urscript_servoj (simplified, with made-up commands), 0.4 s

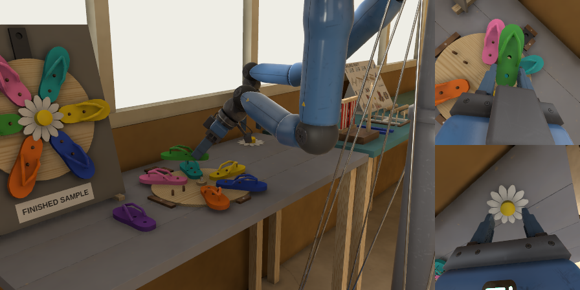R joints 7 40 50 0 -90 -163, 652 -282 68, 0 0 -100, -40 -92 0, 60. L joints -21 -5 109 -32 -79 53, 501 179 92, 54 35 -77, 55 -84 1, 46. Torso joints 724. Base. Camera -380 1078 461, 64 -72 -27, -75 -67 -1
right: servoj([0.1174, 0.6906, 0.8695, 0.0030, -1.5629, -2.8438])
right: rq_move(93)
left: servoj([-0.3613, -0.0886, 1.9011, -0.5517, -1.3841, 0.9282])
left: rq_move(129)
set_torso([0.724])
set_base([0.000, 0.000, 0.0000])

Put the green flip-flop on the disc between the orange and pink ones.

left: servoj([-0.2730, 0.0025, 1.7745, -0.7040, -1.6892, 1.3870])
left: rq_move(141)
set_base([0.000, 0.000, 0.0001])
